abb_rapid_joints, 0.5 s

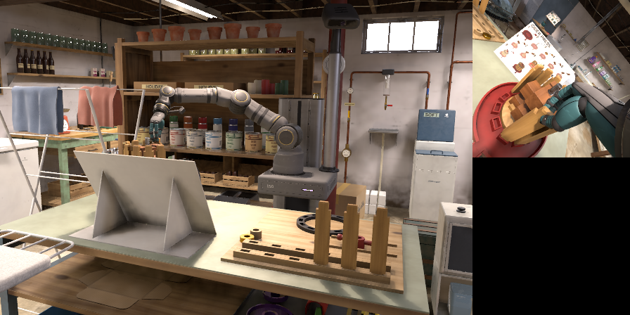R joints 91 53 48 49 6 71 -70, 364 -467 258, 14 2 -99, 99 9 14, 8, tips 12 28 104, 20 48 105, 5 49 105. Torso joints 583. Base. Camera 1741 411 461, -92 -36 -17, -36 93 1
MoveAbsJ [90.7,52.9,47.5,48.7,5.9,70.9,-69.8], vmax, fine, tool0;
g_MoveTo 7.8;
Set_thumb [12.3,28.2,104.4];
Set_index [19.8,48.0,105.3];
Set_middle [5.4,49.1,104.8];
Set_torso [583.2];
Set_base [0.0,0.0,0.0];

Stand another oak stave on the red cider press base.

MoveAbsJ [91.2,53.1,47.5,50.3,6.0,69.6,-70.6], vmax, fine, tool0;
g_MoveTo 15.9;
Set_thumb [12.7,23.3,104.6];
Set_index [20.3,52.5,105.4];
Set_middle [5.4,53.9,104.8];
